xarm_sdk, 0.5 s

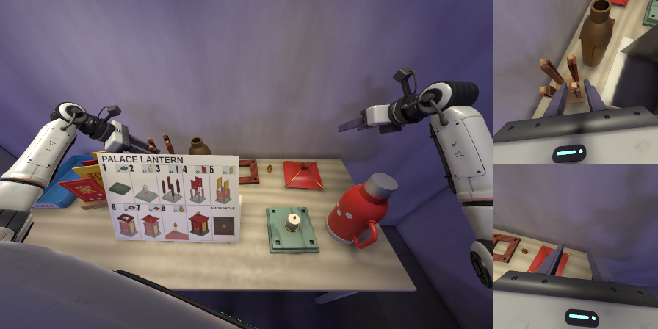R 743 -169 264, 64 31 -71, 43 -90 0, 60. L 499 516 148, 43 -39 -81, -67 -74 0, 42. Base. Camera 147 25 586, 67 22 -71, 31 -95 0
right.set_servo_cartesian([743.1, -168.9, 264.3, -179.9, -45.1, 25.6])
right.set_gripper_position(401)
left.set_servo_cartesian([498.6, 516.3, 148.0, -179.8, -35.6, -42.2])
left.set_gripper_position(279)
base.move(0.0, 0.0, 0.0)

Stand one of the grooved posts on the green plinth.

right.set_servo_cartesian([743.1, -168.9, 264.2, -179.9, -45.1, 25.6])
left.set_servo_cartesian([498.6, 516.3, 148.6, -179.8, -35.6, -42.2])
left.set_gripper_position(0)
base.move(-0.1, 0.0, 0.0)
